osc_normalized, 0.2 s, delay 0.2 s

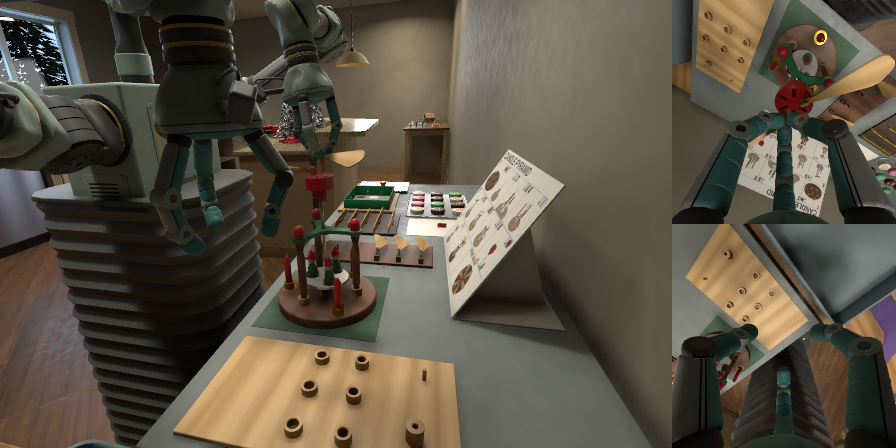R 420 -365 286, 1 -2 -100, -95 -32 -1, 67, tips 0 -42 147, 36 21 146, -37 21 147. L 424 -37 317, 19 -11 -98, -86 47 -22, 3, tips 0 12 147, 7 -3 146, -8 -4 146. Base. Camera 614 -660 401, -24 91 -33, 97 24 -4

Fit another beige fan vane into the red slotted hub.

[0.000, 0.000, 0.000, 0.000, 0.000, 0.000, 0.04, 0.000, 0.000, 0.000, 0.000, 0.000, 0.000, 0.000, 0.000, 0.000, 0.013, -0.004, -0.019, 0.000, 0.000, 0.000, 1.00, 0.000, 0.000, 0.000, 0.000, 0.000, 0.000, 0.000, 0.000, 0.000, 0.000, 0.000, 0.000]
